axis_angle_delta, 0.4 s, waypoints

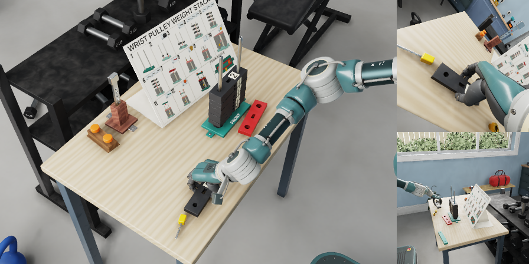R 523 167 15, 3 -9 -100, 100 10 2, 40, tips 14 21 124, 23 76 125, 6 76 125, -10 40 61, -21 40 55. Base. Camera 112 784 1108, 38 -54 -75, -82 -58 0

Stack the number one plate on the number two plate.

position: 0.1 0.1 1.5; rotation: 0.16 -0.99 0.00 0.2; gripper: 2.5; thumb: 0.4 3.5 -1.2; index: -0.2 -1.8 -0.4; middle: 0.0 -1.6 -0.5; ring: 0.0 0.1 -0.3; little: 0.0 0.1 -0.2
base: 0.0 0.0 0.0
